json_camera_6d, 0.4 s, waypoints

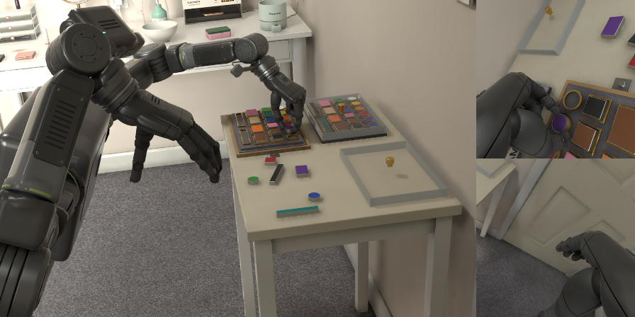R -95 20 940, 8 90 44, 100 -8 -1, 96, tips 15 -12 123, 21 106 124, 4 106 125, -13 107 122, -28 104 102. L 132 -83 1625, 10 90 43, -83 -16 54, 13, tips 15 -27 124, 15 -65 125, 7 -45 63, -10 -42 56, -22 -41 51. Base. Camera 684, -8 -90 -44
{"right": {"position": [-0.095, 0.020, 0.940], "rotation": [-0.024, -0.438, 0.899, 0.997, -0.082, -0.014], "gripper": 0.096, "thumb": [0.015, -0.012, 0.123], "index": [0.021, 0.106, 0.124], "middle": [0.004, 0.106, 0.125], "ring": [-0.013, 0.107, 0.122], "little": [-0.028, 0.104, 0.102]}, "left": {"position": [0.132, -0.083, 1.625], "rotation": [-0.553, 0.408, -0.727, -0.827, -0.163, 0.538], "gripper": 0.013, "thumb": [0.015, -0.027, 0.124], "index": [0.015, -0.065, 0.125], "middle": [0.007, -0.045, 0.063], "ring": [-0.010, -0.042, 0.056], "little": [-0.022, -0.041, 0.051]}, "base": [0.000, 0.000, 0.000]}

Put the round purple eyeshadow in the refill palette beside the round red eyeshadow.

{"right": {"position": [-0.095, 0.020, 0.940], "rotation": [-0.024, -0.438, 0.899, 0.996, -0.083, -0.014], "gripper": 0.096, "thumb": [0.015, -0.012, 0.123], "index": [0.021, 0.106, 0.124], "middle": [0.004, 0.106, 0.125], "ring": [-0.013, 0.107, 0.122], "little": [-0.028, 0.104, 0.102]}, "left": {"position": [0.132, -0.083, 1.625], "rotation": [-0.553, 0.408, -0.727, -0.827, -0.163, 0.538], "gripper": 0.016, "thumb": [0.015, -0.025, 0.124], "index": [0.015, -0.068, 0.125], "middle": [0.007, -0.045, 0.063], "ring": [-0.010, -0.042, 0.057], "little": [-0.021, -0.040, 0.052]}, "base": [0.000, 0.000, 0.000]}
